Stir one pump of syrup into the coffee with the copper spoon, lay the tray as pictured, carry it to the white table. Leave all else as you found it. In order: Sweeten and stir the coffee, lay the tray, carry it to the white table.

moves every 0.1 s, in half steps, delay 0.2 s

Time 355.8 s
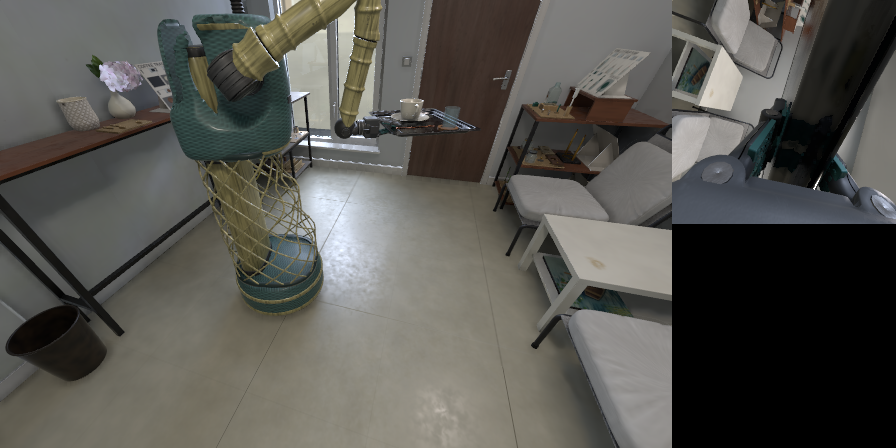C537 R571590546599502514501400505007e534472520

R500490502 B544500500
B550500500
B555500500
B559500500
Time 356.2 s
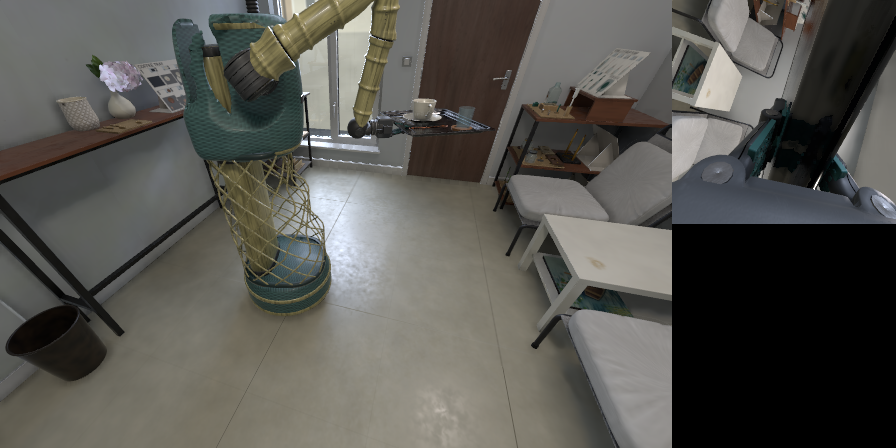C537 R588590545599502514501400505007e552472519

B563500500
B565500500
B566500500
B567500500
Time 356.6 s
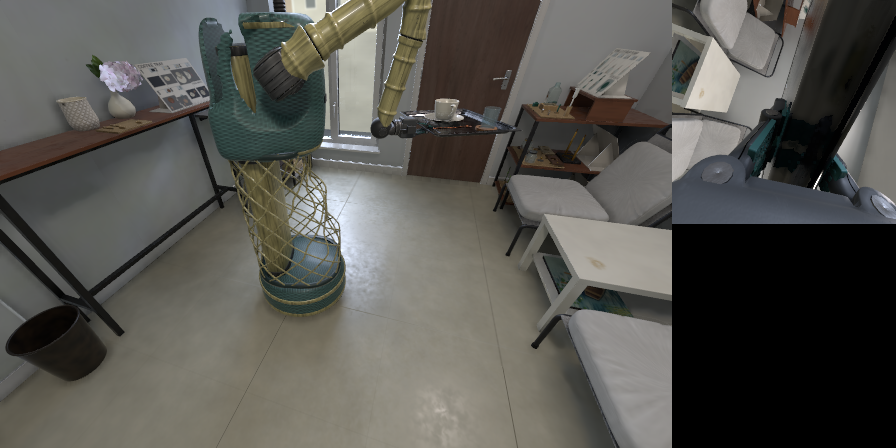C537 R614590543599502514501400505007e579472518

B566500500
B564500500
B562500500
B557500500
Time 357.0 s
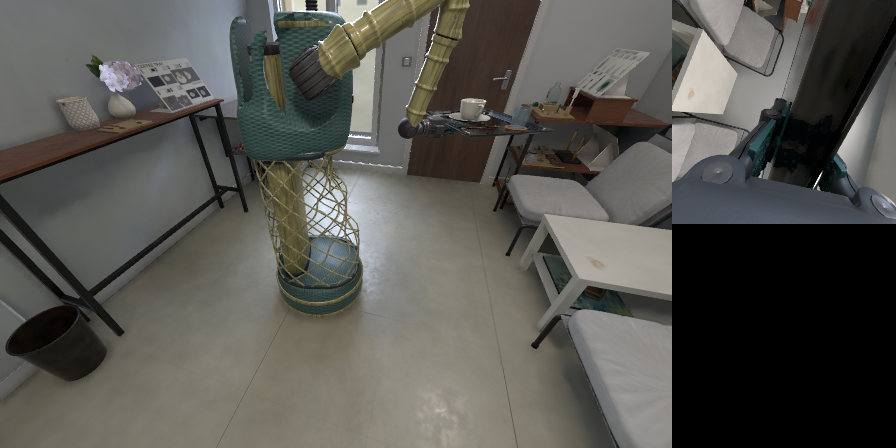C537 R643591541599502514502400505007e607472516

B553500500
B547500500
B540500500
B533500500
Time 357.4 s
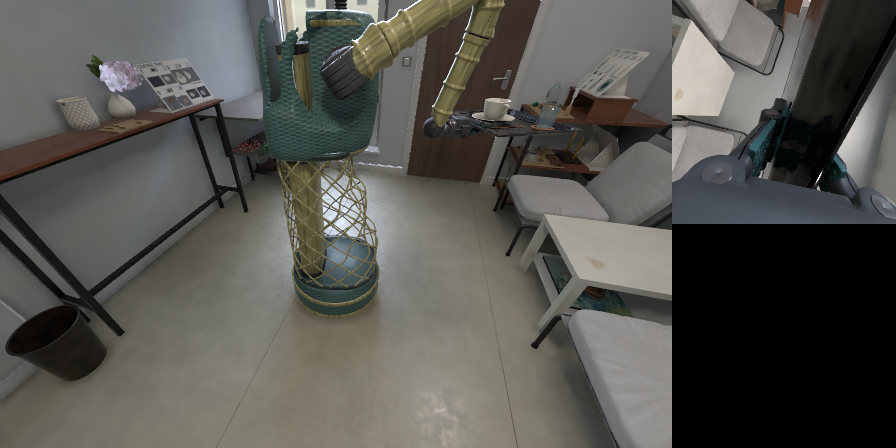C537 R667591539599502514502400505007e630472514

B526500500
B518500500
B510500500
hold
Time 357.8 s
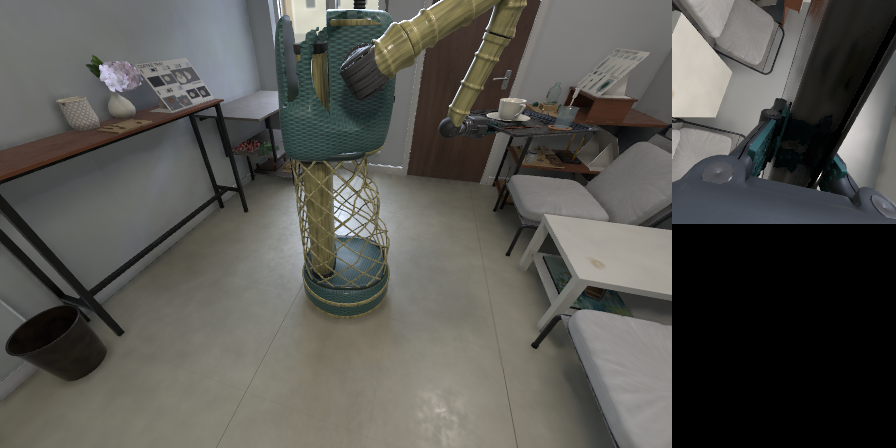C537 R681591539599502514502400505007e641472513

hold
hold
hold
hold
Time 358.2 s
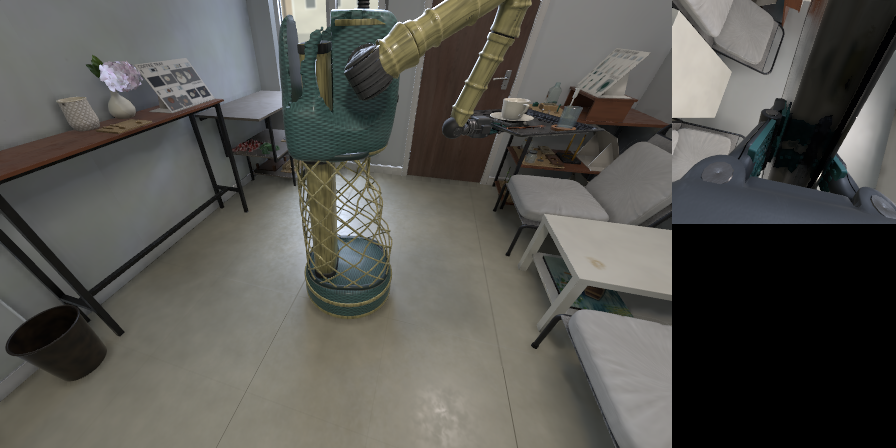C537 R681590539599502514501400505007e642472513

R498492502
R496490501
hold
hold
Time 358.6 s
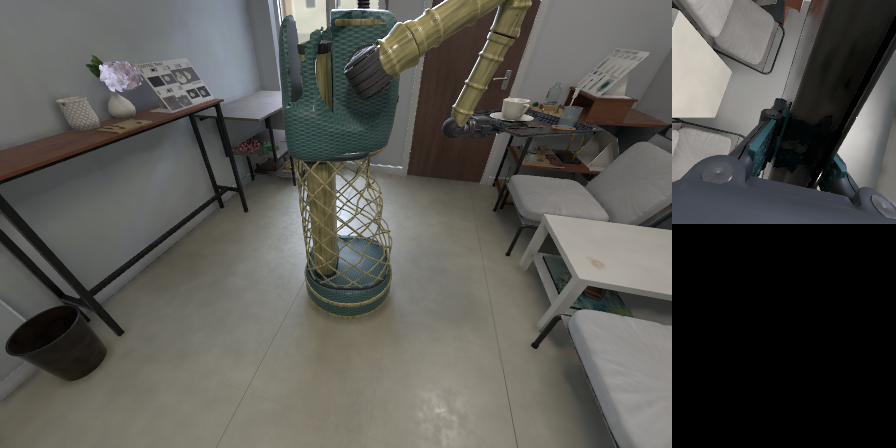C537 R681591539599502514502400505007e642472513

hold
hold
hold
hold
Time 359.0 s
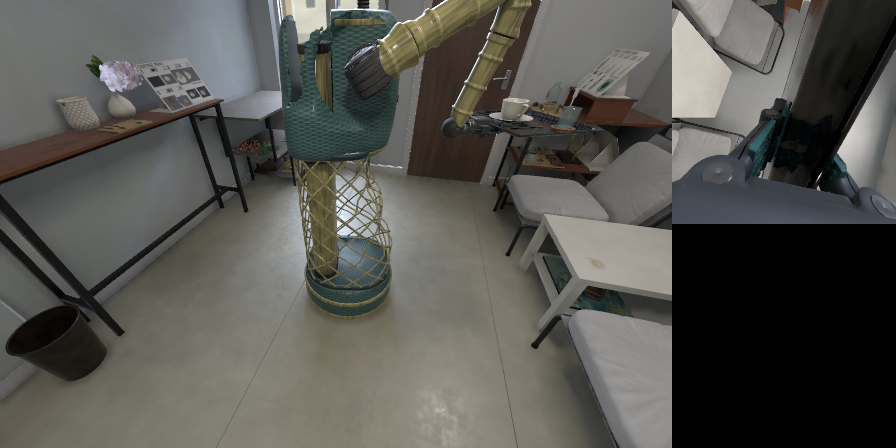C537 R681591538599502514502400505007e642472513

hold
hold
hold
hold
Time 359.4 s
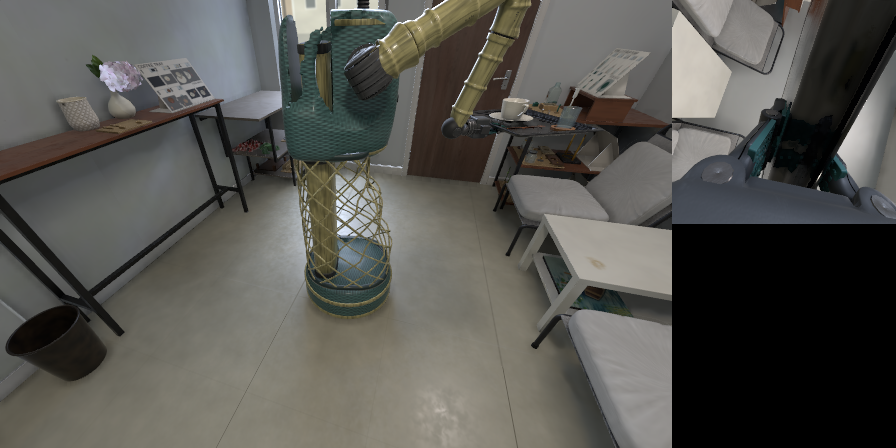C537 R681591538599502514502400505007e642472513

hold
hold
hold
hold
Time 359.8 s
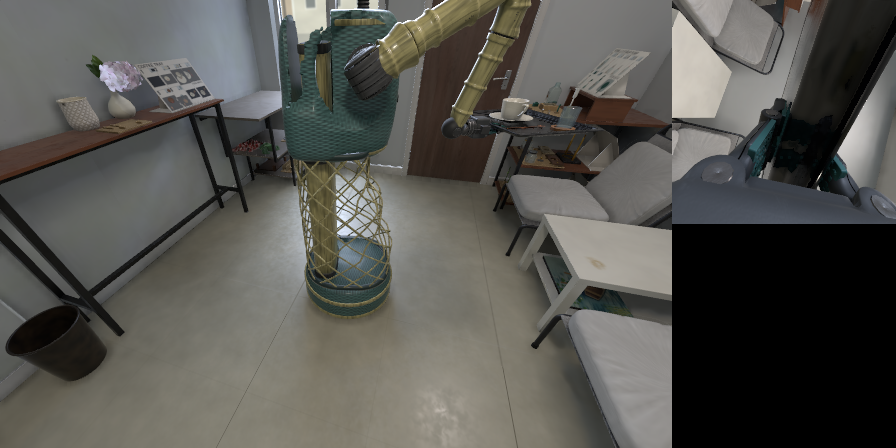C537 R681591538599502514502400505007e642472513

hold
hold
hold
hold
